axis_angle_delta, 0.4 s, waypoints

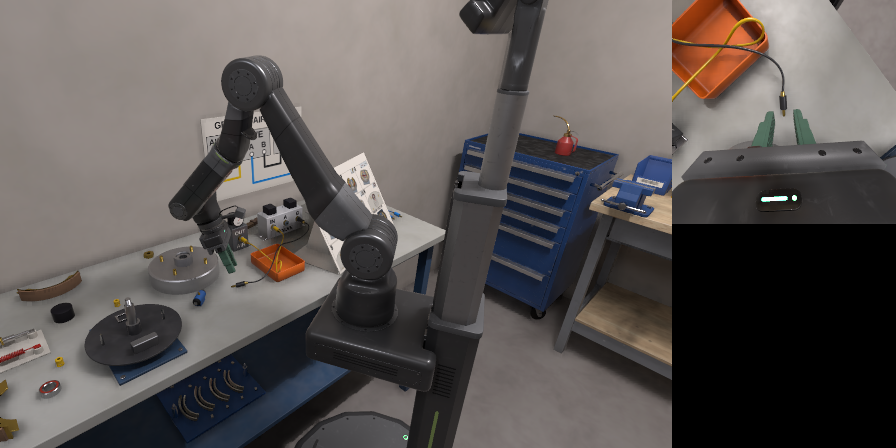R 464 -37 933, -32 -8 -94, -42 90 7, 27. Base. Camera -117 801 1568, 28 -85 -45, -94 -33 4

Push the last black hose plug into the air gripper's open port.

position: -2.0 -0.9 -5.6; rotation: 0.46 -0.46 -0.76 1.7
base: 0.0 0.0 0.0
